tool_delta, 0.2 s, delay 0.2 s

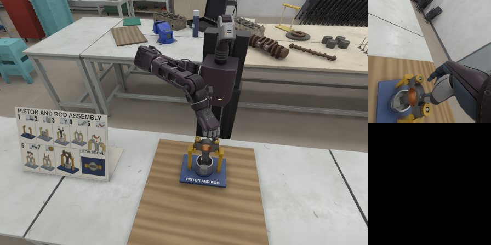R 94 540 513, 0 100 0, 59 0 -81, 20, tips 13 17 105, 13 62 106, 5 37 62, -8 34 56, -18 33 50. Base. Camera 789, 0 68 74, 100 0 0

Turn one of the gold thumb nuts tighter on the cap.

R520520511500501500501t500500500m500500500r500500500l500500499 B500500500
